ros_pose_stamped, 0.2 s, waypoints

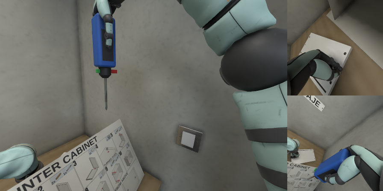R 460 -87 561, 0 0 -100, 99 17 0, 37, tips 11 14 104, 19 63 105, 4 63 106. L 574 112 32, -24 24 -94, -67 66 34, 0, tips 13 -38 103, 21 -42 105, 5 -42 105. Base. Head -28 7. Camera 163 -43 516, 85 -46 -25, -46 -89 7
right_pose: {position: {x: 0.4605, y: -0.0868, z: 0.5609}, orientation: {x: 0.644, y: 0.765, z: 0.001, w: 0.001}}
right_gripper: {position: 0.0371}
right_thumb: {thumb_x: 0.0108, thumb_y: 0.0137, thumb_z: 0.1043}
right_index: {index_x: 0.0186, index_y: 0.0634, index_z: 0.1052}
right_middle: {middle_x: 0.0040, middle_y: 0.0634, middle_z: 0.1062}
left_pose: {position: {x: 0.5737, y: 0.1116, z: 0.0323}, orientation: {x: 0.379, y: -0.909, z: -0.159, w: 0.064}}
left_gripper: {position: 0.0000}
left_thumb: {thumb_x: 0.0132, thumb_y: -0.0382, thumb_z: 0.1028}
left_index: {index_x: 0.0207, index_y: -0.0420, index_z: 0.1052}
left_middle: {middle_x: 0.0054, middle_y: -0.0419, middle_z: 0.1046}
base: {forward: 0.0000, left: 0.0000, turn_left: 0.000}
head: {pan: -0.481, tilt: 0.114}

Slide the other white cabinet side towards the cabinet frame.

right_pose: {position: {x: 0.4601, y: -0.0862, z: 0.5620}, orientation: {x: 0.644, y: 0.765, z: 0.001, w: 0.002}}
right_gripper: {position: 0.0223}
right_thumb: {thumb_x: 0.0110, thumb_y: 0.0297, thumb_z: 0.1013}
right_index: {index_x: 0.0186, index_y: 0.0577, index_z: 0.1042}
right_middle: {middle_x: 0.0035, middle_y: 0.0514, middle_z: 0.1024}
left_pose: {position: {x: 0.5608, y: 0.1285, z: 0.0329}, orientation: {x: 0.359, y: -0.917, z: -0.163, w: 0.062}}
left_thumb: {thumb_x: 0.0132, thumb_y: -0.0372, thumb_z: 0.1028}
left_index: {index_x: 0.0197, index_y: -0.0400, index_z: 0.1042}
left_middle: {middle_x: 0.0054, middle_y: -0.0409, middle_z: 0.1036}
base: {forward: 0.0002, left: -0.0001, turn_left: 0.000}
head: {pan: -0.479, tilt: 0.114}
